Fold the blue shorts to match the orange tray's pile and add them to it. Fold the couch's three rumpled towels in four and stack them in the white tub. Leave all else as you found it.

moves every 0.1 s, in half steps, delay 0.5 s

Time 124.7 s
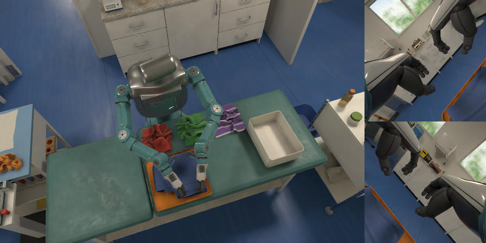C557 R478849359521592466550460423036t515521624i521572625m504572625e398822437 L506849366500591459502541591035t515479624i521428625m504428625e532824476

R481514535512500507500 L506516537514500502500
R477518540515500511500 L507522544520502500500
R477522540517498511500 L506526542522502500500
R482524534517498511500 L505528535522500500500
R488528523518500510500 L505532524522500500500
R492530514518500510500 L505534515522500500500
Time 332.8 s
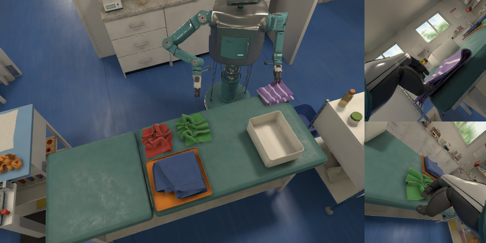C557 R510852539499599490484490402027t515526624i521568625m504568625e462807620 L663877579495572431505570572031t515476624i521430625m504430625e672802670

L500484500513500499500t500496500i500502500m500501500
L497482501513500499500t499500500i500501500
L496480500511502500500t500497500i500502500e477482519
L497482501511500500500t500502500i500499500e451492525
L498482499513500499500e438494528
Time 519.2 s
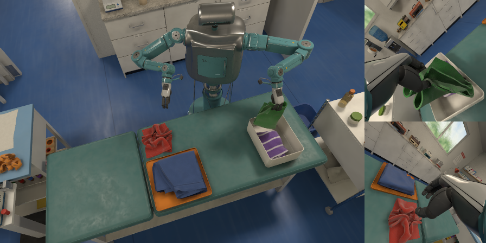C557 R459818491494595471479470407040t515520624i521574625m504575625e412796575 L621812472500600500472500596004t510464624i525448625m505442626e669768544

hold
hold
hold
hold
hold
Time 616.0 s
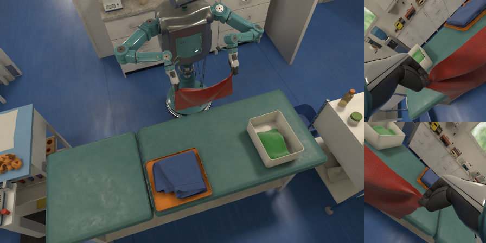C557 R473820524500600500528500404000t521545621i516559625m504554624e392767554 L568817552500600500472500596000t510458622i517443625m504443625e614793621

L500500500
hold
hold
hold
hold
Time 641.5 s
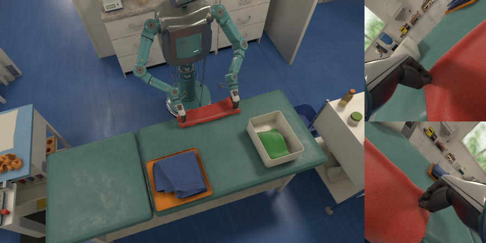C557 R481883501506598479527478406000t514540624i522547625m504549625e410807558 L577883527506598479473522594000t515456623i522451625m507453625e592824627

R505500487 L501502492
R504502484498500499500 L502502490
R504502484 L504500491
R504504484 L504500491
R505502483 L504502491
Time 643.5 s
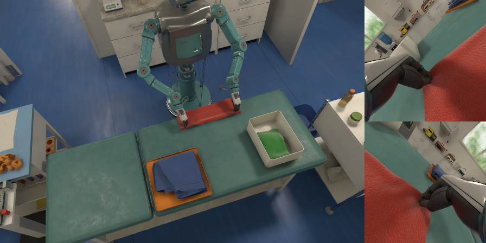C557 R484884492507597479527478406000t513543623i521547625m506548625e417808556 L578884521506598479473522594000t515456623i522452625m507453624e590824622

R505464515492500499500t500477502i499520500m499515500 L498452499504510500500t500539498i500463497m498469498
R506472526488500497500t500488500i499510498m499510499e482498506 L496458498504516502500t500521497i499484496m498484496
R511478541487498495500e483504510 L492460499504520502500i500493497
R514480554486498496500i499502500e484512513 L489464500506522500500i500495498
R518482562486500496500e489518515 L488466497506522500500i500496498
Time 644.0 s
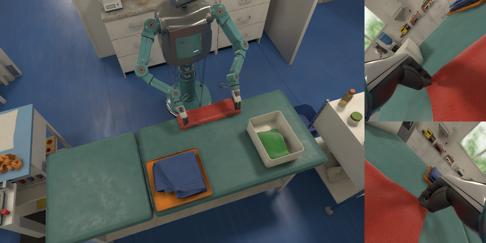C557 R484875493507597476527475407013t515534624i522562627m505563626e413804555 L578875522506598480474521594036t515476627i522425630m506425629e594821622

R522486566484500496500e498524516 L488468497506524500500i500496498
R523488568484500496500e503526519 L486470498504524502500i500496498
R523492568486500496500e508528518 L486472498504522502500i500496498
R526494563487500495500e512530518 L484474498504522502500i500496498
R524498556487500495500e516530518 L484476498504524500500
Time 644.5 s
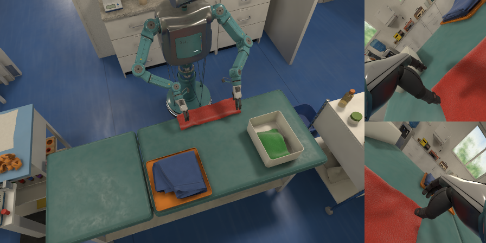C557 R487868502509594466527465410045t515517624i521577625m504577625e408806558 L576864522503599484489516598087t515505624i521405627m504401625e600814621

R524502551486500496500e521530517 L484478498504524500500i500495498
R525506549486500496500e525530517 L482478497504526500500i500495498
R527508550488500497500 L480480496504526500500
R527512548488500497500 L478480495504526500500
R529514549488500497500 L478480495504526500500
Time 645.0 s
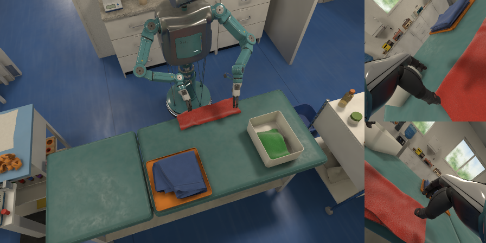C557 R493865519513588454525452416045t515517624i521577625m504577625e411813563 L572857521499599487510513599087t515505624i521405627m504401625e604808618

R530516547488500497500 L478482495504526500500
R530516543488500497500 L476484494503526497500
R529518538489500495500e537524520 L474486495503526497500
R529518534487500495500 L474484495504526500500
R526520526488500497500 L476486494504526500500
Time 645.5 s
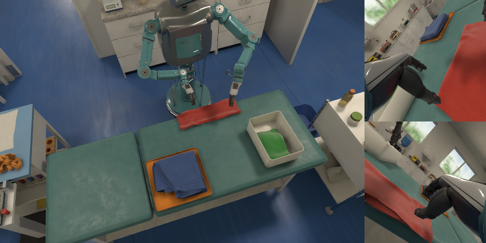C557 R499866530516582445523443421045t515517624i521577625m504577625e416820567 L567852521498600491531509595087t515505624i521405627m504401625e605803614

R525520519488500497500 L474490494503528499500
R525522513491500496500 L474492495503528499500
R524524510493500497500 L476492496503526499500
R523526507494500500500 L476492494503526499500
R521528507494498500500 L474492494502526496500
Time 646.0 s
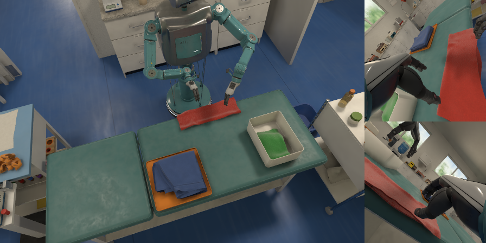C557 R508871542519574435521433429045t515517624i521577625m504577625e428828574 L560847519498600496555505584087t515505624i521405627m504401625e602800607

R520530504494498498500 L474494495502526496500
R518532503494500498500 L474494495501526498500
R516532504496500498500 L476496496503522499500
R514528504496500498500 L480496496503520499500
R510522502 L486498496501516498500
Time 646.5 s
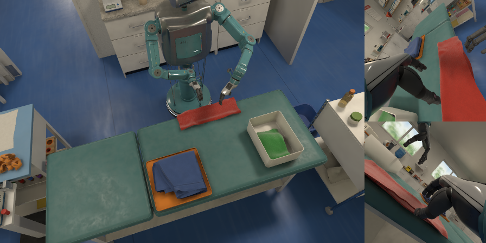C557 R514876544520568430519427434045t515517624i521577625m504577625e434831578 L555845518498600498572503569087t515505624i521405627m504401625e598798601

R506514502498500499500 L490498498500510500500
R504506502 L494500500
hold
hold
hold
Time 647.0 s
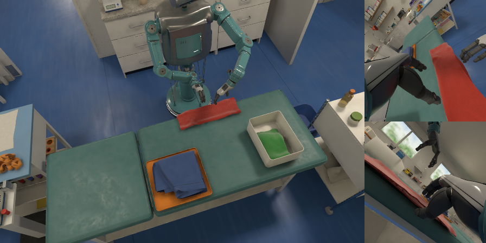C557 R519884545521564426518423438045t515517624i521577625m504577625e443834585 L548843517500600500586500551087t515505624i521405627m504401625e591796594

R501500492e506494492
R505500483
R507500479
R505500483
R505500483
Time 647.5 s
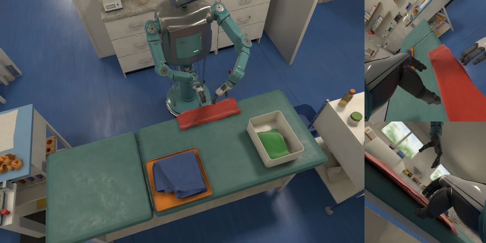C557 R519885545521564426518423439045t515517624i521577625m504577625e444834586 L547843517500600500588500548087t515505624i521405627m504401625e590796594

R507500483
R507500483
R505500483i500499500m500499500
R503500482
R505502483
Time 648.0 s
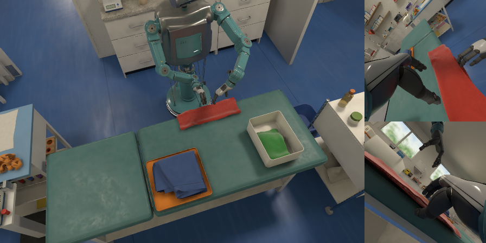C557 R521886541521564426518423439045t515517624i521577625m504577625e446833584 L547843517500600500588500548087t515505624i521405627m504401625e590796594

R505502483
R505500483t500503500i500498500m500498500
R505500483t500504500i500497500m500499500
R505500483t500502500m500498500
R503498488502500501500t500503500i500497500
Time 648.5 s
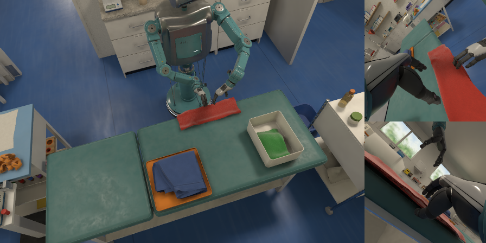C557 R522886536521564426518423439045t515517624i521576625m504577625e448832583 L547843517500600500588500548087t515505624i521405627m504401625e590796594

R502496496506500502500t501511498i500493498m500496499
R500496500508500501500t500504500i500497500m500496500
R500494500508500501500t500506499i500496499m500498500
R500496500507500503500t499498501i500501501
R500496500507500503500t499502501i500497501m500496501
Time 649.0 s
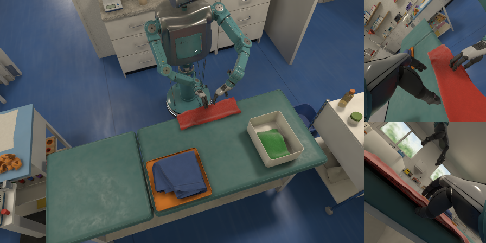C557 R523886532521564426518423438039t515520624i521573625m504575625e450831582 L547843517500600500588500548087t515505624i521405627m504401625e590796594

R500494500510500502500
R500494500510500502500t500504500i500495500m500495500
R501496498t500504499m500498499
R501498498500500500500t501510497i500493498m500496498
R500498500498500499500t500501500i500497500m500498500
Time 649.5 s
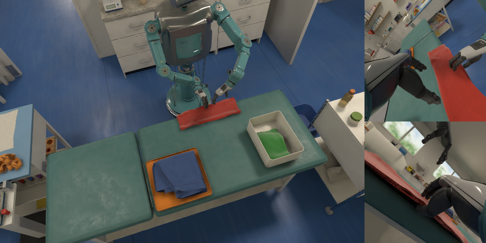C557 R523885532520570431520428433030t515525624i521569625m504571625e447831579 L547843517500600500588500548087t515505624i521405627m504401625e590796594

R499498502496500500500t500501501i500496501m500496501
R499498502496500500500t499500501i500498501
R500498500496500498500t500503500i500495500m500495500
R500498500494500498500t500504500m500494500
R500500500494500498500t500504500i500495500m500494500
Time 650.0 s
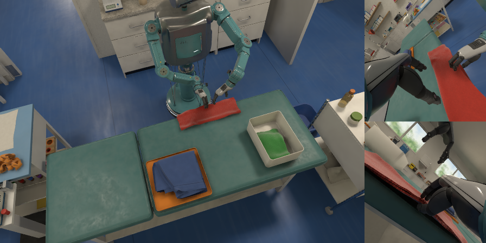C557 R523884532519572434520431430015t516533623i521561625m504565624e445830578 L547843517500600500588500548087t515505624i521405627m504401625e590796594

R500500500496500498500t500504500i500494500m500495500
R500498500t500504500i500493500m500494500
R499498502498500499500t500505500i500492499m500494500
R499500502496500498500t500507500i500492498m500494500
Rt500503499m500493499
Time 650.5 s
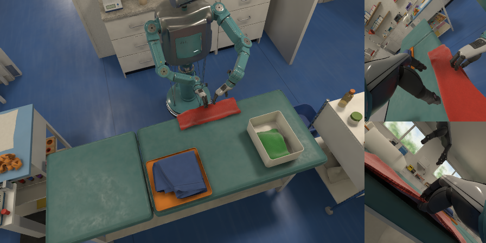C557 R523883532520570431520428433009t515534624i521557626m504559626e446830579 L547843517500600500588500548087t515505624i521405627m504401625e590796594

R500500500t501515495i499489496m500494497
Rt503528489i498481492m500490494
Rt504539482i496475487m501487492
Ri497475487
hold
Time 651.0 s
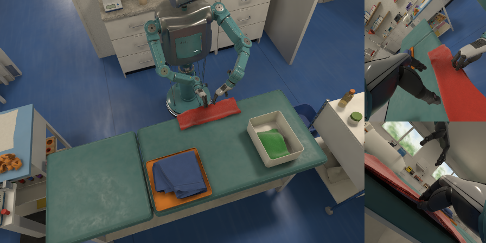C557 R523883532521567429519426435003t515534626i522552626m504552627e446831580 L547843517500600500588500548087t515505624i521405627m504401625e590796594

hold
hold
R499496502497500501500 L494500498500502500500
R500492500496500500500 L488500497500506500500
R500486500494500498500e503496493 L479502493500508500500
R501480498493500497500 L473502491500508500500
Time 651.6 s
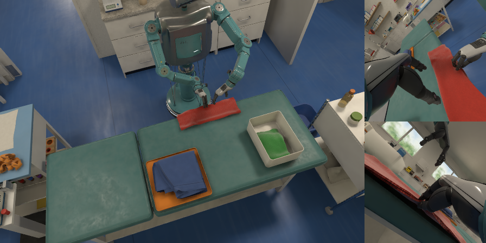C557 R523883532521567429519426435000t515535625i521550626m502549626e446831580 L547843517500600500588500548087t515505624i521405627m504401625e590796594

R501478498492500499500 L473504493501508498500
R501478498492500499500 L473504493501510498500
R502478496492500499500 L474506494500510500500
R502478496492500499500 L474506494500510500500
R502476496491502496500 L474508495500510500500
R502474496489502495500 L474508495500510500500
